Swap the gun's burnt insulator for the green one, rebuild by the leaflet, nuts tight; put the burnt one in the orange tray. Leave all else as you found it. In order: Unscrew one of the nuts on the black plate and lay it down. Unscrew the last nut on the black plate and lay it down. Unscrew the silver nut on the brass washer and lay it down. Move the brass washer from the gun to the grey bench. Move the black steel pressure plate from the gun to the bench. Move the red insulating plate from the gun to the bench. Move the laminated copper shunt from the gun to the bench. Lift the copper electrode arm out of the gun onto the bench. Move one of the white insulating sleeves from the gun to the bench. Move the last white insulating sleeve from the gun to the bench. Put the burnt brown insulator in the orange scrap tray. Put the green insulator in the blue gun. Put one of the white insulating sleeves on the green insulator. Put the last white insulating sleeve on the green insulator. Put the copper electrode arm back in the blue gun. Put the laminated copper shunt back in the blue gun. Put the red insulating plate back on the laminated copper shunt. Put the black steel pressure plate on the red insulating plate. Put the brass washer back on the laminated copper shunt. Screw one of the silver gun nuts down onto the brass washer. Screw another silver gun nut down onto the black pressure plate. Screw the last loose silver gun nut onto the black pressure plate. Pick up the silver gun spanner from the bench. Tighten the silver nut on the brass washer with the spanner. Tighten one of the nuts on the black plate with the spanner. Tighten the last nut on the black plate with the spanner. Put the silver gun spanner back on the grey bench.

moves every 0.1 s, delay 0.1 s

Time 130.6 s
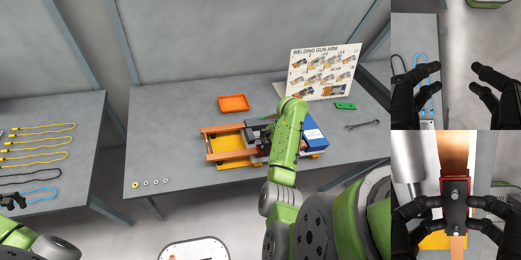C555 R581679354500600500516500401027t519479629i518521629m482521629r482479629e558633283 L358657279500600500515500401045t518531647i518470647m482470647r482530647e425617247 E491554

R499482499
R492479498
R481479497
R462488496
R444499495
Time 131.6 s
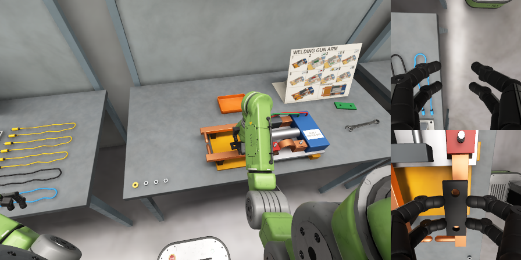C555 R543674351501600500516500401027t519479629i518521629m482521629r482479629e545634278 L358658279500600500515500401045t518531647i518470647m482470647r482530647e425617248 E491554

R431510494
R432509494
R431510493
R431512493
R432515494
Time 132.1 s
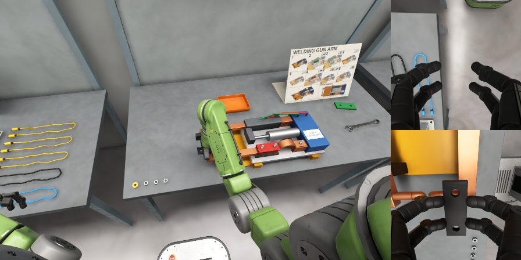C555 R507679348501600500516500401027t519479629i518521629m482521629r482479629e534636280 L358658279500600500515500401045t518531647i518470647m482470647r482530647e425617248 E491554

R434519494
R435522494
R436525494
R436525494
R439524495
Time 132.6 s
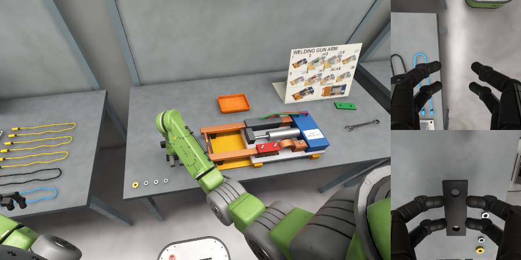C555 R473691345501600499516499401027t519479629i518521629m482521629r482479629e519633286 L358658279500600500515500401045t518531647i518470647m482470647r482530647e425617247 E491554

R445522495
R461520496
R477519498
R491519499
R498518500t500508496i500488495m500488495r500513494
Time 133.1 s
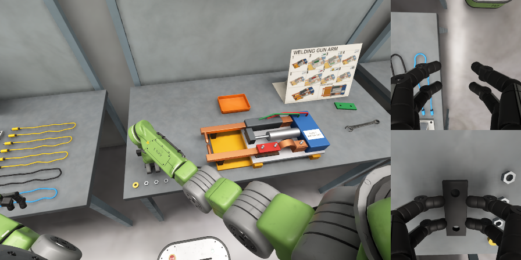C555 R453702344501600499516499401027t519479630i518521629m482521629r482479629e508626291 L359658279500600500515500401045t518531647i518470647m482470647r482530647e426617247 E491554

R501511500t500503499i500496499m500496499r500505499
R501503500t500499500i500501500m500501500r500499500
Rt500498500
Rt500498500i500501500m500501500r500498500
Rt500498500i500502500m500502500r500498500
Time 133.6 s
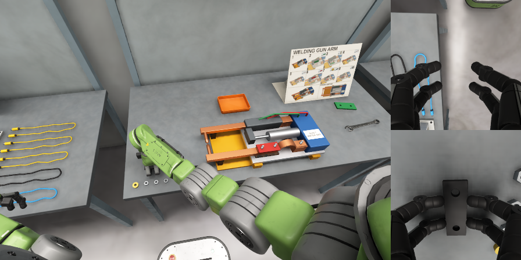C555 R452707344500600500516500401030t519477630i518523630m482523630r482477629e506625291 L358658279500600500515500401045t518531647i518470647m482470647r482530647e426617247 E491554

Rt500496500i500504500m500504500r500496500
Rt500497500
Rt500497500
Rt499499501i500501501m500502501r500499501
Ri500501501r500499501
hold
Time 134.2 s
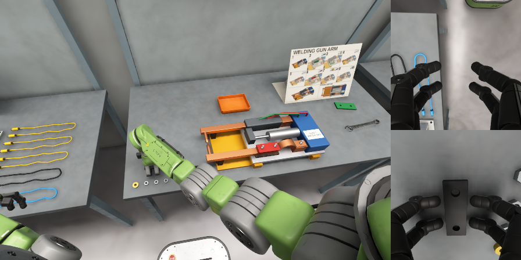C555 R452707344500600500516500401039t518472631i518527630m482527630r482472630e506625291 L359658279500600500515500401045t518531647i518470647m482470647r482530647e426617247 E491554

hold
hold
hold
R502499500
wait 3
R503488499
R508478500t500497500i500503500m500503500r500498500
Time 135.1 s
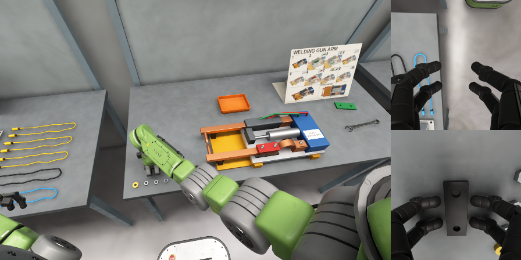C555 R452706344500600500516500401039t518472631i518527630m482527631r482472630e507626291 L359658279500600500515500401045t518531647i518470647m482470647r482530647e426617247 E491554

R525471501t500495500i500505500m500505500r500496500
R544472502t500496500i500504500m500504500
R557473504
R562474505
R564475505
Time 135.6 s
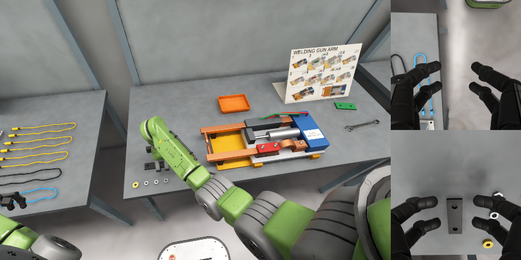C555 R467694345499600501516501401048t518468631i518532630m482532631r482469630e518633286 L359658279500600500515500401045t518531647i518470647m482470647r482530647e426617248 E491554

R564476504
R564477504
R564479505
R566482505
R567485505
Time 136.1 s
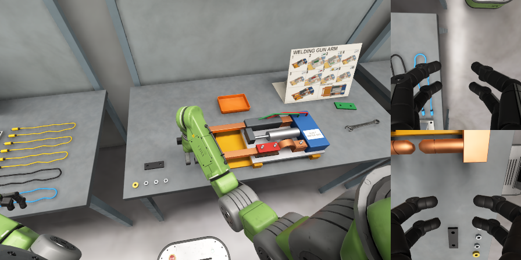C555 R502681348499600501516501401048t518468631i518532630m482532631r482468630e536637279 L358658279500600500515500401045t518531647i518470647m482470647r482530647e425617248 E491554

R568488505
R568489505
R568489505
R568489505
R568490504
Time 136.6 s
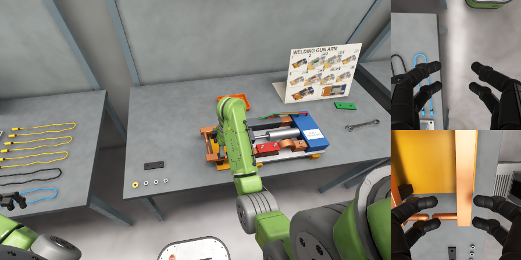C555 R535675351499600500516500401048t518468631i518532630m482532631r482468630e545635278 L358658279500600500515500401045t518531647i518470647m482470647r482530647e425617248 E491554

R568490504
R568491504
R567493505
R564497505
R558502504
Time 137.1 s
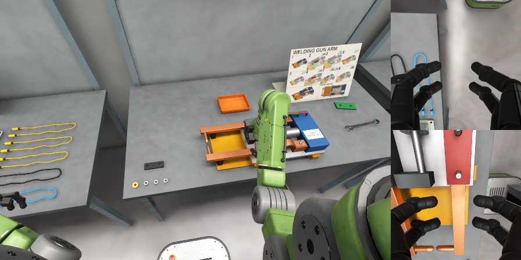C555 R569671353499600500516500401048t518468631i518532630m482532631r482468630e555631282 L358658279500600500515500401045t518531647i518470647m482470647r482530647e425617248 E491554

R538515502
R517526500
R504528499
R500523499t500502500i500497500m500497500r500503500
R499513499t500508500i500492500m500492500r500508500
